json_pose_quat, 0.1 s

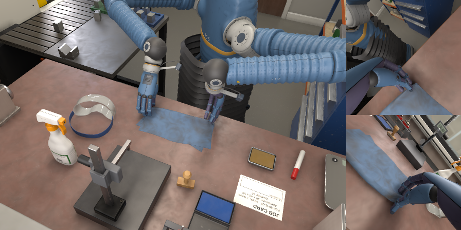R 557 373 16, 0 0 -100, 62 79 0, 42, tips 15 12 144, 23 69 142, 6 68 142, -11 68 138. L 360 524 32, 25 23 -94, 70 63 34, 0, tips 15 -31 144, 22 -43 142, 7 -43 143, -10 -41 138. Camera 782 1090 769, -28 -63 -73, -93 37 4
{"right": {"position": [0.557, 0.373, 0.016], "rotation": [0.001, 0.326, 0.945, -0.001], "gripper": 0.042, "thumb": [0.015, 0.012, 0.144], "index": [0.023, 0.069, 0.142], "middle": [0.006, 0.068, 0.142], "ring": [-0.011, 0.068, 0.138]}, "left": {"position": [0.360, 0.524, 0.032], "rotation": [0.068, 0.399, 0.901, 0.156], "gripper": 0.000, "thumb": [0.015, -0.031, 0.144], "index": [0.022, -0.043, 0.142], "middle": [0.007, -0.043, 0.143], "ring": [-0.010, -0.041, 0.138]}}

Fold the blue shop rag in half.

{"right": {"position": [0.557, 0.375, 0.023], "gripper": 0.038, "thumb": [0.015, 0.014, 0.144], "index": [0.023, 0.068, 0.142], "middle": [0.006, 0.067, 0.142]}, "left": {"position": [0.361, 0.524, 0.032], "thumb": [0.016, -0.048, 0.143], "index": [0.020, -0.037, 0.138], "middle": [0.006, -0.037, 0.140]}}
